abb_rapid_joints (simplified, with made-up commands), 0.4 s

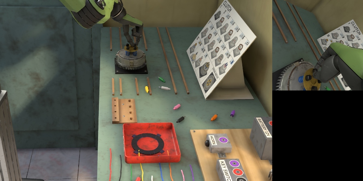R joints -5 41 87 -74 60, 383 -535 106, -20 -16 -97, 53 -85 3, 0, tips 14 36 124, 17 57 125, 6 45 63, -10 43 55. Torso joints 918. Base. Camera -1148 -604 814, 85 3 -53, 5 -100 3
MoveAbsJ [-5.2,41.1,86.9,-73.7,59.9], v10, fine, tool0;
g_MoveTo 0.0;
Set_thumb [13.7,36.1,123.7];
Set_index [16.5,57.0,125.1];
Set_middle [6.3,45.0,62.6];
Set_ring [-10.1,43.0,55.5];
Set_torso [918.3];
Set_base [0.0,0.0,0.0];

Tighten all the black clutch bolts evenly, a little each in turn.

MoveAbsJ [-6.6,42.1,89.5,-74.0,58.4], v30, fine, tool0;
g_MoveTo 4.6;
Set_thumb [12.6,32.4,123.8];
Set_index [16.1,59.0,125.1];
Set_middle [6.3,44.8,63.2];
Set_ring [-10.0,42.6,55.8];
